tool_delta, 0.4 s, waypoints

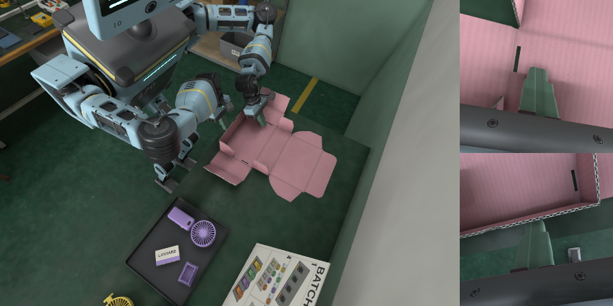R -2 743 566, 30 93 -19, -54 0 -84, 0. L 168 798 628, 43 86 -28, -55 0 -83, 0. Base. Camera 1596, 2 86 51, 100 -2 0

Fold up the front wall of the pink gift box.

R541537468500480500501 L494499510500503499501 B500500500
